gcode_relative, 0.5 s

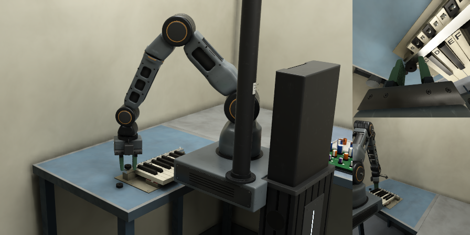R 385 205 56, 0 0 -100, -63 -78 0, 32. Base. Camera -786 1279 735, 63 -71 -30, -75 -67 2

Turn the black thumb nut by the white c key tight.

G91 G1 X0.5 Y0.2 Z-0.3 A-0.3 B-0.2 C35.0 S18.4
